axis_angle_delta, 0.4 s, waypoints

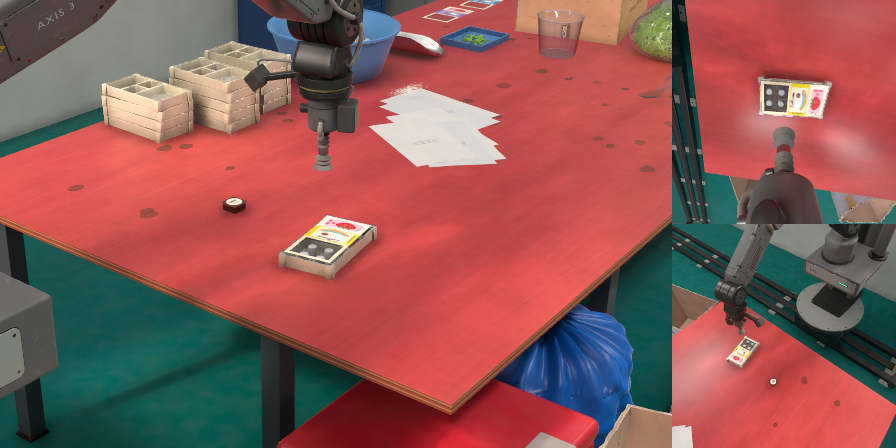R 660 -50 129, 0 0 -100, 88 47 0, 40. Base. Camera -382 -844 680, 72 54 -43, 60 -80 2

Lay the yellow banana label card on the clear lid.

done
